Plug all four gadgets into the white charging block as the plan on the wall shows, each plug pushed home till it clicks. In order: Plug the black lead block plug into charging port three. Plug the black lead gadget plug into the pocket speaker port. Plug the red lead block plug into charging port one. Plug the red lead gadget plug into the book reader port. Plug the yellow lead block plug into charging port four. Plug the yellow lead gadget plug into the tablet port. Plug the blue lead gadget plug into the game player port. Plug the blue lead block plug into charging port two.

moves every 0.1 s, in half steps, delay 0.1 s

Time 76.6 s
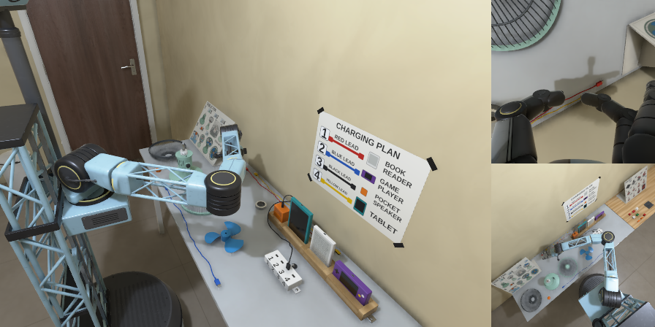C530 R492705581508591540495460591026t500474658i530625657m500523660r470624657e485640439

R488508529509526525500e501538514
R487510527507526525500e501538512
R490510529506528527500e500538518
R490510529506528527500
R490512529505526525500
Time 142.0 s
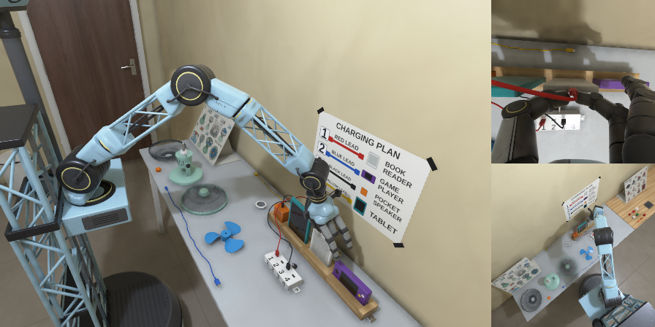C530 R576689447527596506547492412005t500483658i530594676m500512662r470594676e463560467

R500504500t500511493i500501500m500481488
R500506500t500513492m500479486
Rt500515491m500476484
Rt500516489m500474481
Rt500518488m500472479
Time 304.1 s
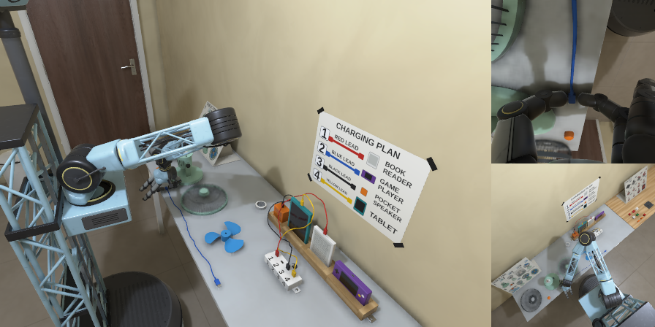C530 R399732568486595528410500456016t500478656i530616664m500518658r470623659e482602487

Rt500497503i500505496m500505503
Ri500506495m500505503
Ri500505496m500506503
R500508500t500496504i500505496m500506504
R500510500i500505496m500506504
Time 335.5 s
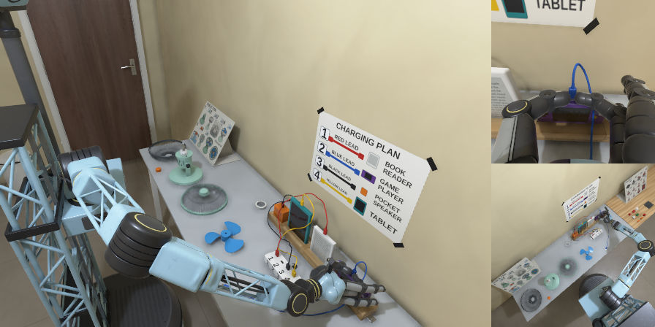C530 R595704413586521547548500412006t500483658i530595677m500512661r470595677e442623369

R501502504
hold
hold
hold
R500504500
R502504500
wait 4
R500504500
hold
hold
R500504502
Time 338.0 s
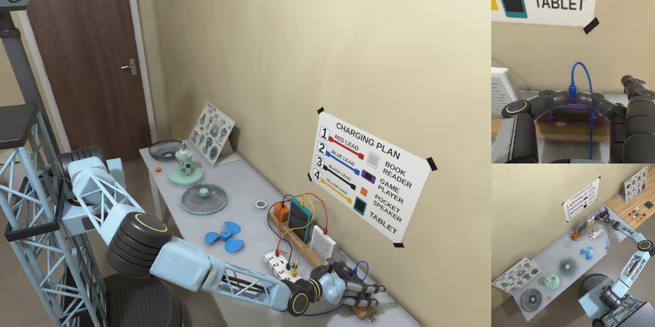C530 R596704414586521547548500412008t500482658i530595677m500514661r470595677e442623369

R507494503t500495500i500516491m500507499r500515491
R509494506t500497500i500522487r500521488
R512496508i500521486m500503499r500519488
R509498506i500514489r500514489
R507500505i500509493r500505495
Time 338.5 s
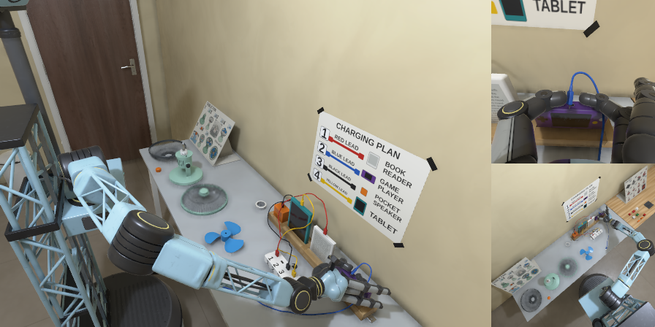C530 R598702415586521547548500412019t500478658i530617663m500520660r470616665e444623371

Rr500508493
Ri500503498r500508493
Rr500508493
hold
Rr500503497
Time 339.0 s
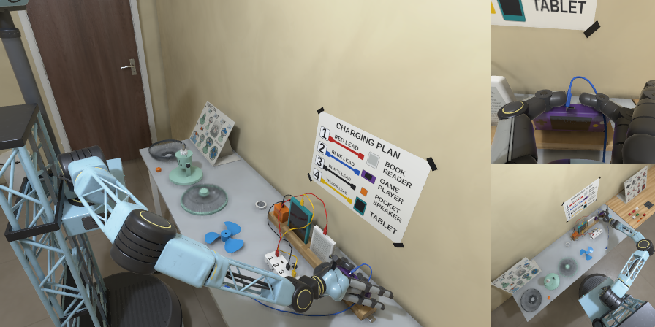C530 R598703415586521547548500412020t500478658i530624658m500520660r470620661e444623371

Rr500503497
Ri500502498
Rr500503497
Rt500499500m500501500
R500500500497500507500r500503497
R500500502493500516500r500503497
R501498504490502522500
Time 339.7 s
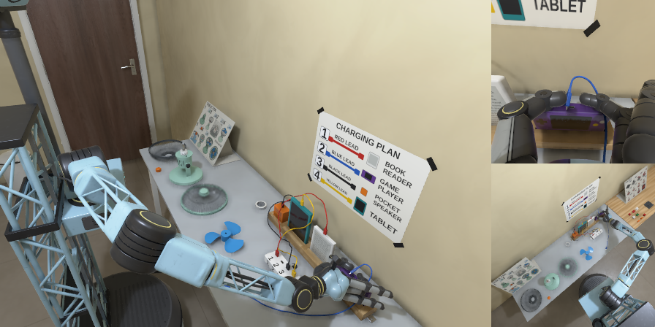C530 R598703415585525547548501412021t500477658i530623659m500521660r470617664e446618373

R499500504487502527500r500505496
R499500504486502532500r500506495
R499498504486502532500r500506495
R501498504486502532500r500505496
R500500502486502532500r500505496
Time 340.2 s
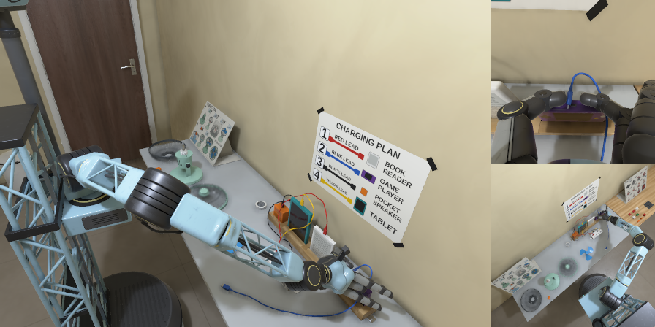C530 R598703416576550541546503411021t500477658i530623659m500521660r470619662e456596391

R503498503484502530500r500505496
R501498504484504530500
R503498503484504532500
R503500503484502532500
R503502505484502532500
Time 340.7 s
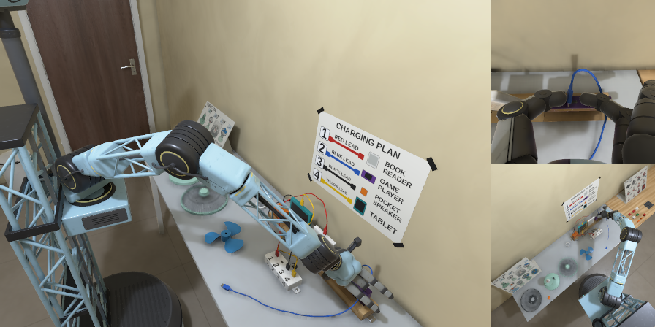C530 R598704416560573532543504410021t500477658i530623659m500521660r470624657e468584420

R503502503484502532500
R503504505486502532500
R503506505486502532500
R503508505486502532500
R503506505488502529500
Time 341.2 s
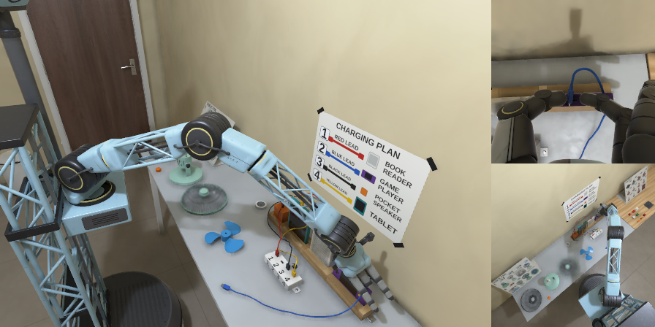C530 R598704416538590521539505408021t500477658i530623659m500521660r470625657e478590441

R503508505489500525500
R501506504490500521500
R501504504493500514500
R501502504496500509500
hold
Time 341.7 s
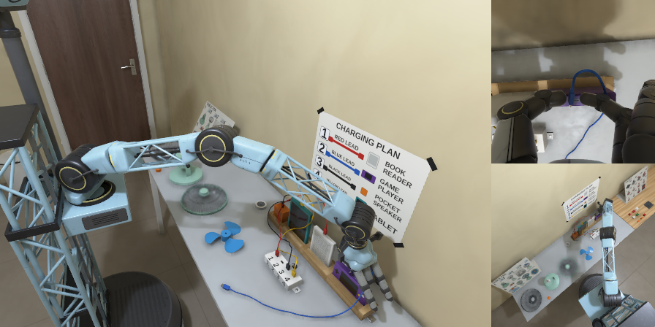C530 R599705417521597514538505408021t500477658i530623659m500521660r470625657e482601447

hold
hold
hold
hold
hold
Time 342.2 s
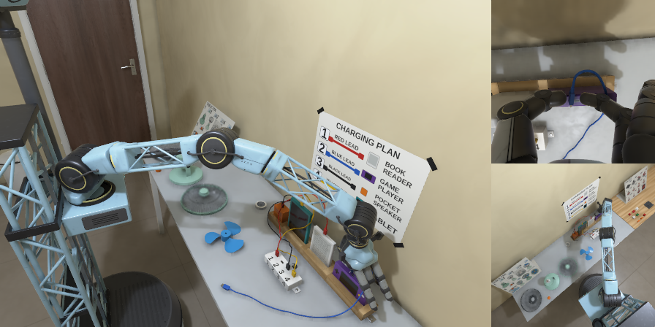C530 R599706417520597513538505407021t500477658i530623659m500521660r470625657e482602447

hold
R500500500i500502498
R502502502t500501499m500499499
R502504502t500504498i500500499m500494497r500497503
R503504503t500501500i500502498m500499500r500500499
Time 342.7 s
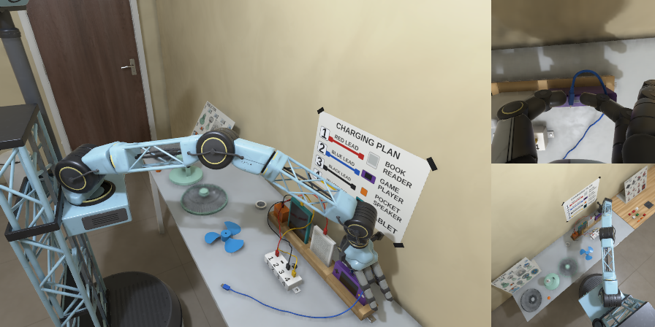C530 R599706417520597513538505407020t500477658i530622659m500521660r470625657e483603447

R503504503t500503499i500501499m500495498r500498502
Rt500500501i500505496m500501502r500501499
Rt500501500i500504496m500498500r500502498
Rt500499501i500504496m500503502r500503497
Rm500503502r500504497
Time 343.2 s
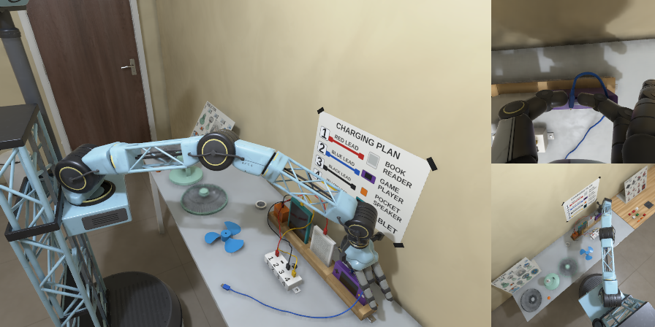C530 R600707418520597513538505407014t500479657i530623659m500517659r470622660e483603447

hold
Rm500503502r500502498
Rt500502500m500500501r500501499
Rt500505500m500496501
hold
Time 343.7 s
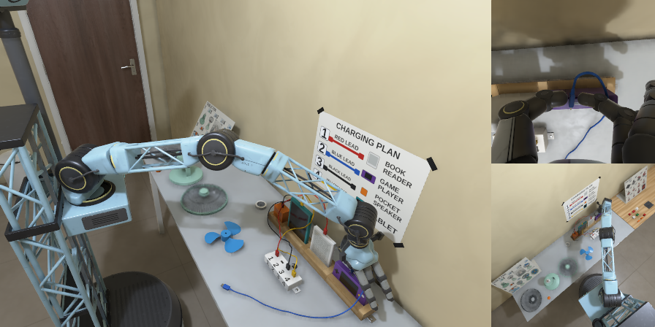C530 R600706418520597513538505407014t500480658i530624657m500517659r470625657e483603447

Rt500505500m500496501
Rt500504500m500496500
Rt500499500m500500501
Rt500500499i500498502m500497499r500498502
Rt500502498i500493506m500495497r500493506
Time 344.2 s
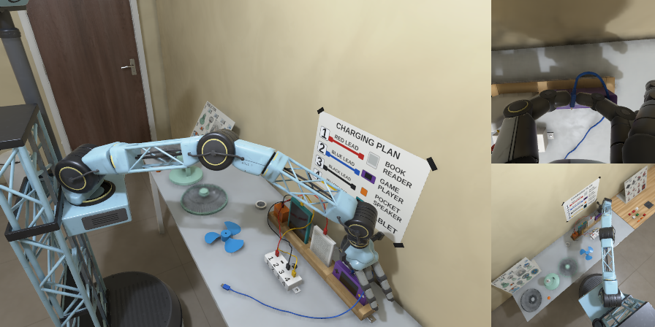C530 R600706418520597513538505407007t500484658i530624657m500514660r470625657e483603447

Ri500493506m500494497
Rt500504498i500492506r500492506
Ri500492506r500492506
Rt500502499i500492506m500497499r500492506
Rt500501500i500492505m500499500r500492505
